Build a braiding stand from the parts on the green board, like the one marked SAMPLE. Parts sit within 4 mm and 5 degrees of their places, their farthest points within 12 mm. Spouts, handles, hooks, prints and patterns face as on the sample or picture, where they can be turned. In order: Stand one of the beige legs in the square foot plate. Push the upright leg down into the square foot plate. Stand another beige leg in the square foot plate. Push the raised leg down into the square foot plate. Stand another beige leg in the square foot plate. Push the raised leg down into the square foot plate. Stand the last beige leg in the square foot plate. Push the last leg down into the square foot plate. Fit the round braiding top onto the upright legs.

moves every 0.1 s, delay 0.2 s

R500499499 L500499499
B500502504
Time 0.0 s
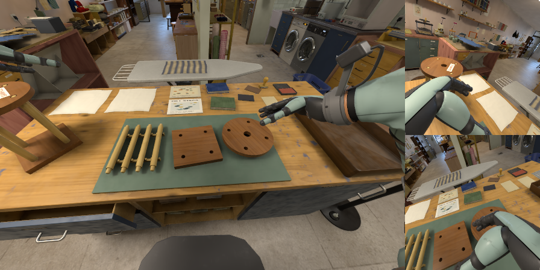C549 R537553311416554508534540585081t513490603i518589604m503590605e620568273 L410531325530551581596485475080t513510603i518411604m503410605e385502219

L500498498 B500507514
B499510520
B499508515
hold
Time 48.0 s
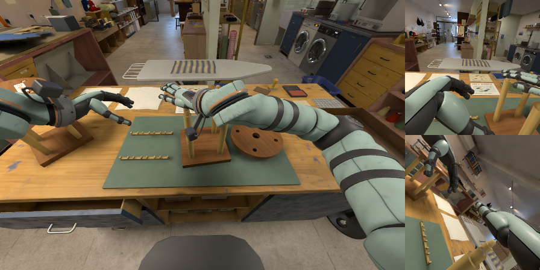C549 R483564330469588535441453566024t547587562i523620581m503629586e581561303 L450558320573564522529500404070t512502604i518419605m503420605e368551244

R558491507488514498500
R563492507487516498500
R563494507487517498500
R563497508486517497500
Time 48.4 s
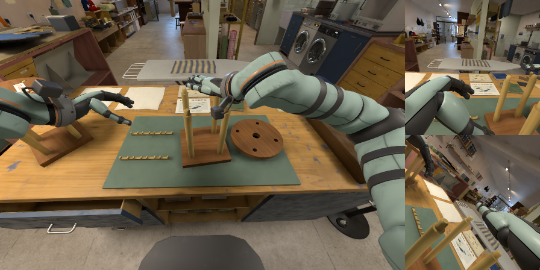C549 R504560333477594526454466582024t547587562i523620581m503629586e594551299 L450558320573564522529500404070t512502604i518419605m503420605e368551244

R563501509484518497500
R561508509483520497500
R559519509482521496500
R552531508482522495500
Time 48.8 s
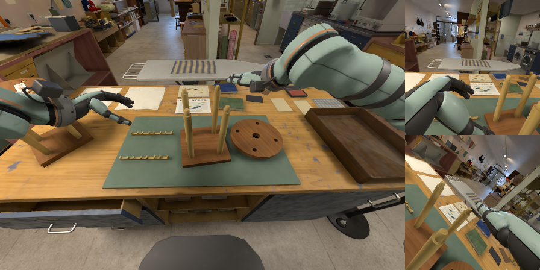C549 R531560337485598510477487597024t547587562i523620581m503629586e610543288 L450558320573564522529500404070t512502604i518419605m503420605e368551244

R540544506482522495500
R528553505483520495500
R519557504485517496500
R513554502489513497500
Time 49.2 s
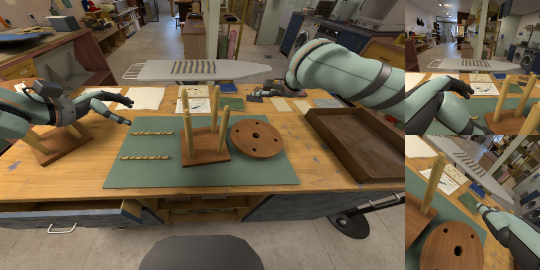C549 R551576339490599487510514599024t547587562i523620581m503629586e616541281 L450558320573565522529500404070t512502604i518419605m503420605e367551244

R508547500493509497500e494524507
R505538499496506498500
R503530499498503499500
R501519499
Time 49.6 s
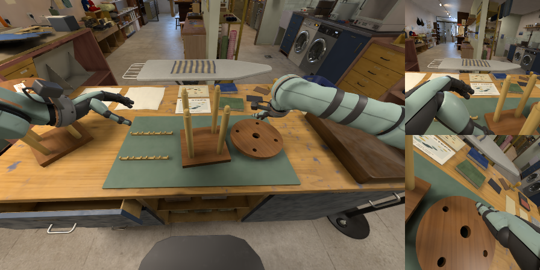C549 R557599340491596473528528592024t547587562i523620581m503629586e614550284 L450558320573565522529500404070t512502604i518419605m503420605e368551244

R500508499
hold
hold
hold
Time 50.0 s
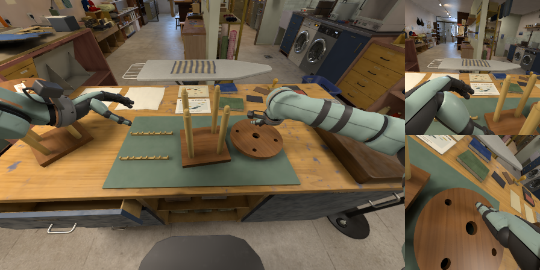C549 R557606340491596472529529591024t547587562i523620581m503629586e613555284 L450558320573565522529500404070t512502604i518419605m503420605e367551244

hold
hold
R500498499
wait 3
Rt507495503i499497504m500499501
Rt519475516i497488513m500490509
Rt514449531i496477519m500477516
Rt488428539i496476517m500471516
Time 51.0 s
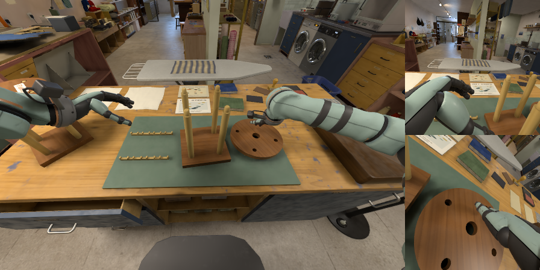C549 R557606340491596472529529591026t550585563i522619583m503628586e613555284 L450558320573565522529500404070t512502604i518419605m503420605e368551244

Rt455424529i497478512m500473511
Rt455448515m500481505
Rt469468501
Rt488485497
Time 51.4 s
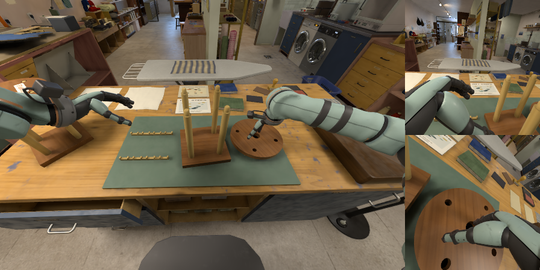C549 R557606340491596472529529591070t538511605i518590604m503597604e613555284 L450558320573565522529500404070t512502604i518419605m503420605e368551244

Rt492499499i500499500m500496500
R500500500t494506500i500497500m500491500
R500501500t496508501i500498500m500489500
R500503500t498506500m500494500
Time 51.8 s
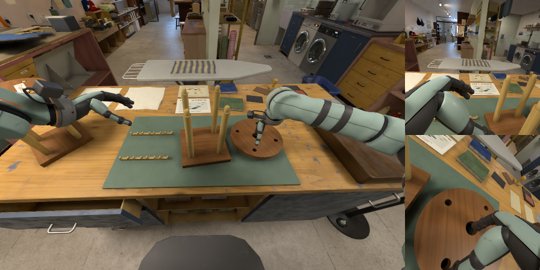C549 R557606340491596472529529591081t516493604i517584606m503589605e613555284 L450558320573565522529500404070t512502604i518419605m503420605e368551244

R500504499m500496500
R500505499i501503498
R500506499t500501500i501507498
R500507499t500506500i500503499m500497500
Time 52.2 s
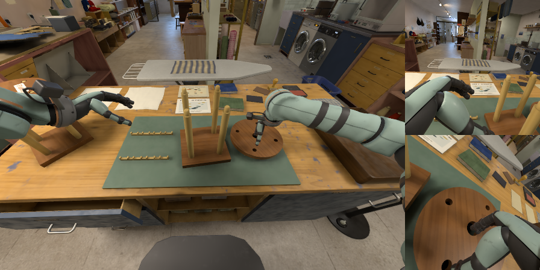C549 R557608340491596472529529591067t513500604i517579607m503580605e613556284 L450558320573565522529500404070t512502604i518419605m503420605e368551244

R501508499t500499500i500503498m500499500
R501509499i500502499
R500509499t500497500m500501500
R500508499i500503498
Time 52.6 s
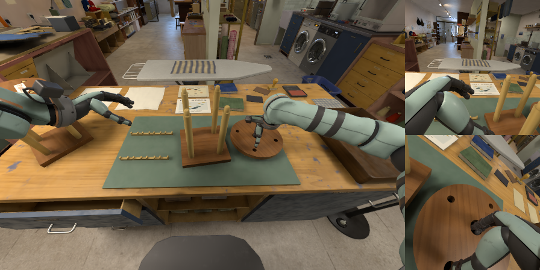C549 R557612340491596472529529591064t513502605i517580607m503578605e613558284 L450558320573565522529500404070t512502604i518419605m503420605e368551244

R500508499i500503498
R500507498t500503500i500506498m500498500
R500505498t500509500i500502499m500496500
Rt500510501i501501500
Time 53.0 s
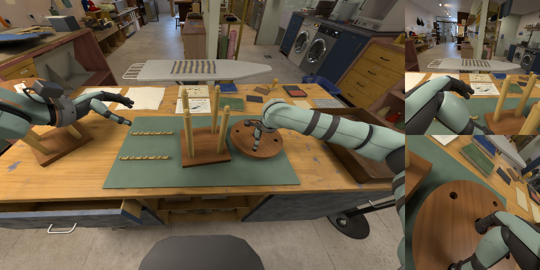C549 R557616341491596472529529591066t512500605i517579607m504578605e613560284 L450558320573565522529500404070t512502604i518419605m503420605e367551244

Rt500497500i501502499m500502500
Ri501498498m500504500
Rt501495499i501501497
Rt501503500i500505499m500498500
Rt501514500i500500501m500494500
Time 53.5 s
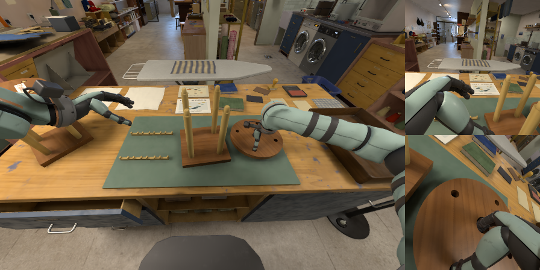C549 R557617340491596472529529591064t512502605i517580607m504577605e613561284 L450558320573565522529500404070t512502604i518419605m503420605e368551244

Rt501525499i499490503m500489500
Rt501527497i499484502m500490499
Rm500489499
Rt502525496
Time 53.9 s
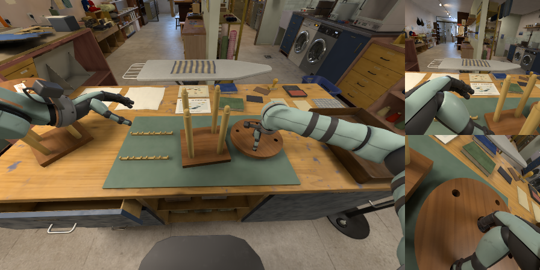C549 R557618340491596472529529591059t512506605i517580607m504575605e613561284 L450558320573565522529500404070t512502604i518419605m503420605e368551244

Ri501491500
Ri501492500
Ri501492500
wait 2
R501487498501501500500
R501474497502501500500
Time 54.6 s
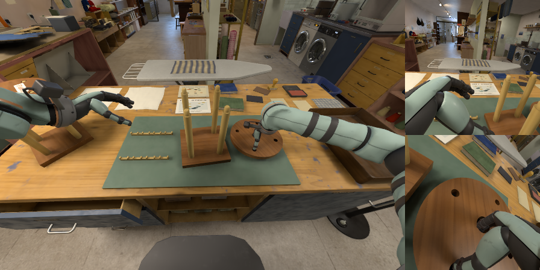C549 R557618340491596472529529591056t512506605i516577607m504573605e613561284 L450558320573565522529500404070t512502604i518419605m503420605e367551244

R501458497502496499500
R501446498501491499500
R500438498501488500500t501523497i502493500m498489498
R499435498501485500500
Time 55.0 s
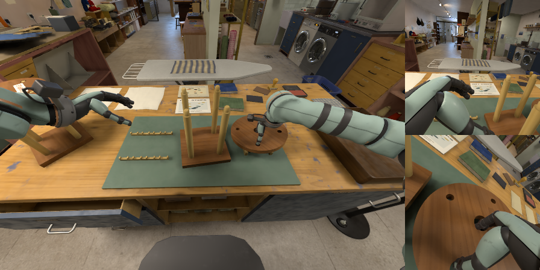C549 R557605339492596473526528592054t513508605i516576608m505574606e614556283 L450558320573565522529500404070t512502604i518419605m503420605e367551243

R500434499501484500500
R500435499500484500500
R499435498500484500500
R496436498501484500500
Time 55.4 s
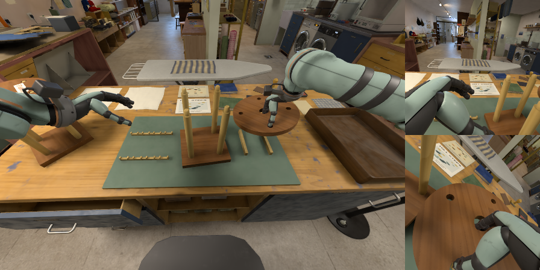C549 R557578339498596473505527596055t513508605i516576608m504574606e615543282 L450558320573565522529500404070t512502604i518419605m503420605e367551244

R490443497501482500500e487482509
R484452497501481500500e485488513
R477465497501481500500
R471477497501482500500
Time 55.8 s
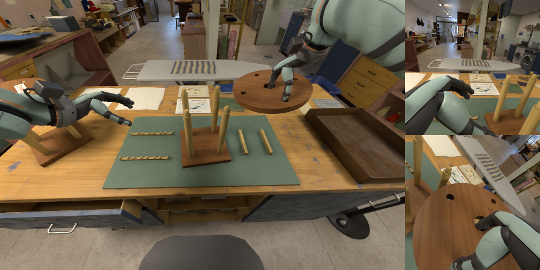C549 R555554339505596473480528594055t513508605i516576608m504574606e611533284 L450558320573565522529500404070t512502604i518419605m503420605e367551244

R465486497501482500500i503494500
R461494497500481500500
R460498496501481501500
R460500496501482501500
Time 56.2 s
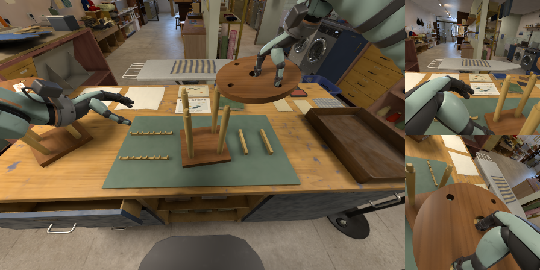C549 R541545338513596475454528584055t513508605i516576608m504574606e603529290 L450558320573565522529500404070t512502604i518419605m503420605e367551243

R461500496501482501500
R462500496501483501500
R465502496501485501500e471510515
R469505496501488501500
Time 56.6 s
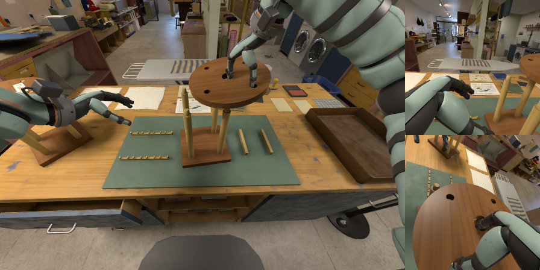C549 R524546336519596480432528568055t513508605i516576608m504574606e591530298 L450558319573565522529500404070t512502604i518419605m503420605e368551243

R476509497501493501500
R484511497
R493507497
hold
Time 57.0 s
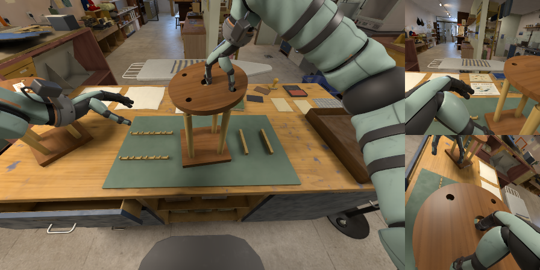C549 R511550336522596483423528557055t513508605i516576608m504574606e581533303 L450558319573564522529500404070t512502604i518419605m503420605e368550243

R501497498500500501500
hold
hold
R502498499499500504500
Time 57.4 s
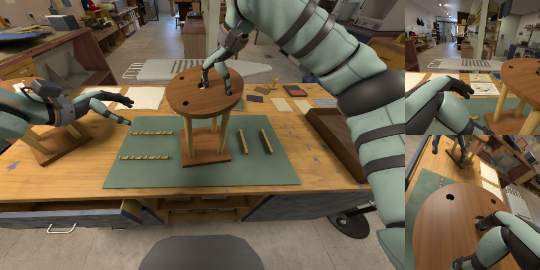C549 R510552335522596483423528557055t513508605i516576608m504574606e579535303 L450558319573565522529500404070t512502604i518419605m503420605e368550243

R502498499496500507500
R503499499494501507500t500523497i504495500m498489498
R503499499494501507500
R502498499495501507500
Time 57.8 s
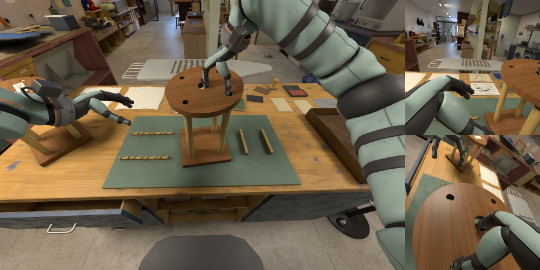C549 R510552335516596479421526556055t513508605i517576608m504574606e580536303 L450558319573564522529500404070t512502604i518419605m503420605e368550243

R502498499496501505500
R501498499498500503500
hold
hold
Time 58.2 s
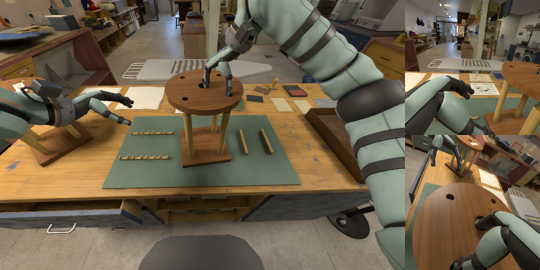C549 R510553335509595471420524555055t512508605i517576608m504574606e582539303 L450558319573564522529500404070t512502604i518419605m503420605e368550243

hold
hold
hold
R502497498
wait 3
R501499498501500500500
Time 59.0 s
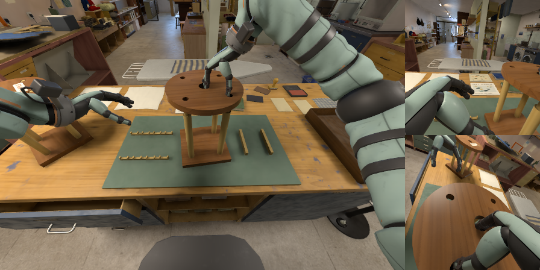C549 R510553335509595471420524555055t512508605i517576608m504574606e582539303 L450558319573564522529500404070t512502604i518419605m503420605e368550243

R501502498
R501504499
R501504499
R501502499
R501501498
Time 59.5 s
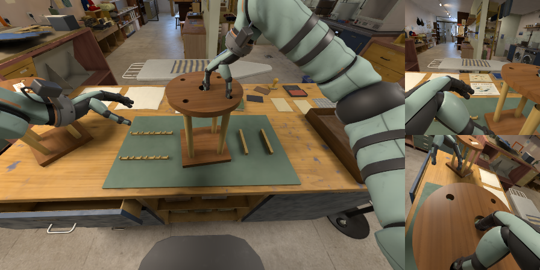C549 R510555335509595471420524555055t512508605i517576608m504574606e582540303 L450558319573564522529500404070t512502604i518419605m503420605e368550243

R501501498
R501500499
R501500499
R501500499
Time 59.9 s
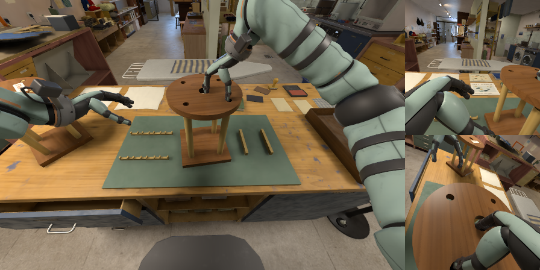C549 R510557335509595471420524555055t512508605i517576608m504574606e583542303 L450558319573564522529500404070t512502604i518419605m503420605e368550243

R501499498
R501499498
hold
hold
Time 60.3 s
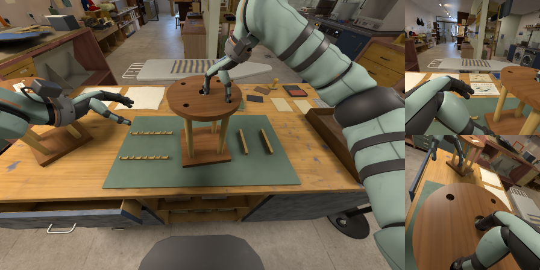C549 R510558335509595471420524555055t512508605i517576608m504574606e583543303 L450558319573564522529500404070t512502604i518419605m503420605e368550243

hold
R501500499t500512499i502498500m499494499
R501502499t499500500i500501500m500499500
R501501498t500499500m500501500
R501500498t500499500i500502500m500502500
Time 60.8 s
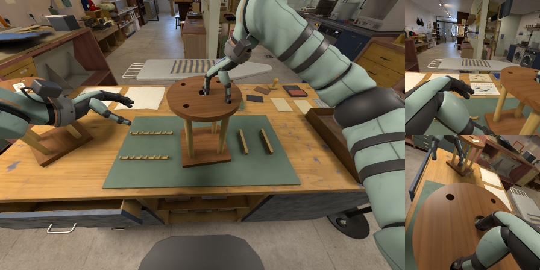C549 R510558335509595471420524555055t512508605i517576608m504574606e583543303 L450558319573564522529500404070t512502604i518419605m503420605e368550243

R500499498t500498500m500502500
R500498498500500500500
hold
Ri501501500
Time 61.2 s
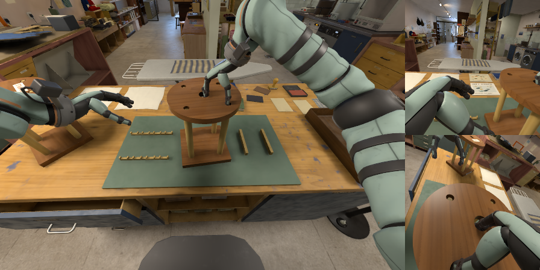C549 R510559335509595471420524555060t512505605i516578607m505577606e583544303 L450558319573564522529500404070t512502604i518419605m503420605e368550243

R501494499
R501488498501500500500
R501482498503500500500
R499479499506500501500e497494500
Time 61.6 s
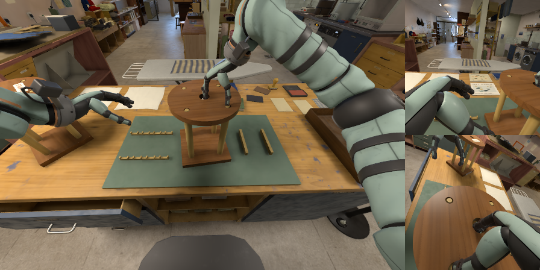C549 R510559335509595471420524555061t512504605i517578607m505577606e583543303 L450558319573564522529500404070t512502604i518419605m503420605e368551243

R492483504512499502500t500498500i500502500m499502500
R486492510517499503500t501495500i500506499
R483503512518499503500i500506498m499502499
R485511510516499503500
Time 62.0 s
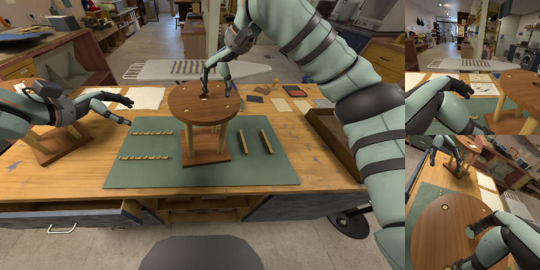C549 R508552336508598481420517557062t512504605i517579607m505578606e581541304 L450558320573564522529500404070t512502604i518419605m503420605e368551244

R492515505510499502500i500502499
R499516501504500501500i500499500
R501514499i500498500
R501512499i500497500
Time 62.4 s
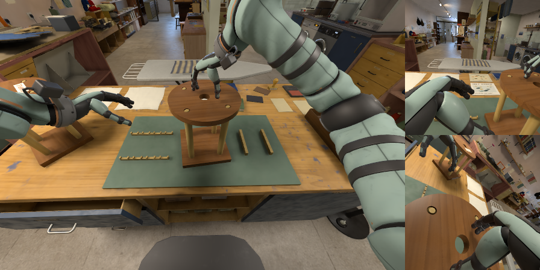C549 R502556341504600503418502558070t513500605i517584605m504580605e579548305 L450558320573564522529500404070t512502604i518419605m503420605e368551244

R501512500i500496500
Rt501509501i500495501m501497501
R502512501t502518501i500489502m501494501
Rt502521500i500487502m501494501
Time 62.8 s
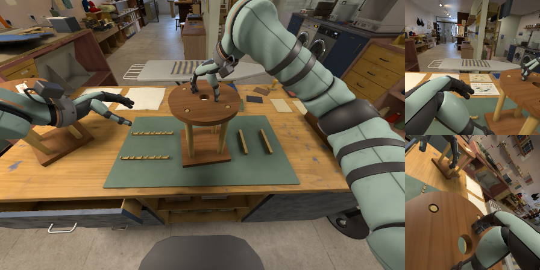C549 R502558342503600505419500558070t511498604i517583605m503579604e580550306 L450558320573564522529500404070t512502604i518419605m503420605e368551245

R503510500t502518501i500489502m501495501
R504501499
R506489498500500501500t502513500i501491501
R517476491504499506500t501503500i501495500m500501500e518498494
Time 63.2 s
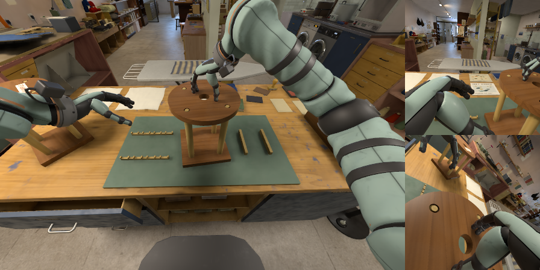C549 R502558342503600505419500558065t511502605i517581606m503577605e580550306 L450558320573564522529500404070t512502604i518419605m503420605e368551245

R529467481508499510500t500489499i501502498e532503488
R537470475509499513500t500486499i500506498m500505500
R532479478507499511500i500506499
R517490489503500505500
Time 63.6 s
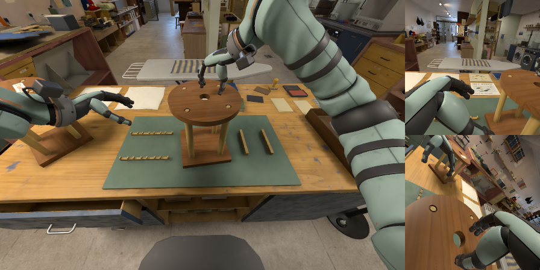C549 R508549338495599510419490557051t513511605i518574606m504575605e588549301 L450558319573564522529500404070t512502604i518419605m503420605e368551243

R504497498500500501500t500497500
hold
R499499500500500500500
hold
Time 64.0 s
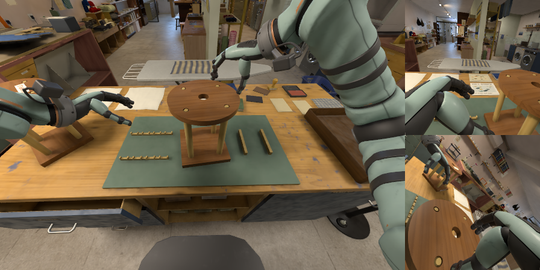C549 R516544334485597517420478556067t513500604i518580605m504579605e596552298 L450558320573565522529500404070t512502604i518419605m503420605e367551244

hold
hold
hold
hold
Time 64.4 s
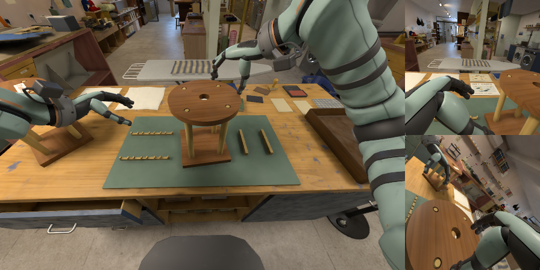C549 R516544334485597517420478556068t513499604i518580605m504579605e597552297 L450558320573564522529500404070t512502604i518419605m503420605e368551244

hold
hold
hold
hold
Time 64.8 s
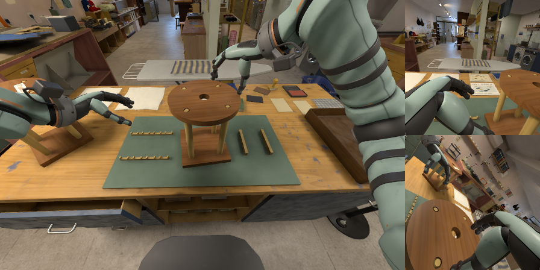C549 R516544334485597517420478556068t513499604i518580605m504579605e597552297 L450558320573564522529500404070t512502604i518419605m503420605e368551244

hold
hold
hold
hold
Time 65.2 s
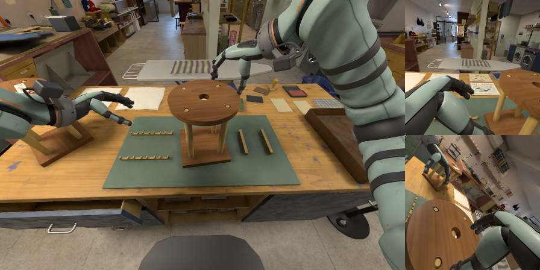C549 R516544334485597517420478556068t513499604i518580605m504579605e597552298 L450558320573565522529500404070t512502604i518419605m503420605e368551244

hold
hold
hold
hold
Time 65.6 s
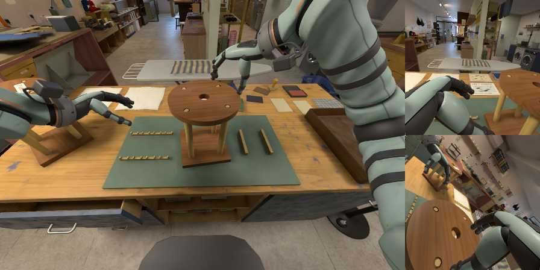C549 R516544334485597517420478556068t513499604i518580605m504579605e597552297 L450558320573565522529500404070t512502604i518419605m503420605e368551244

done
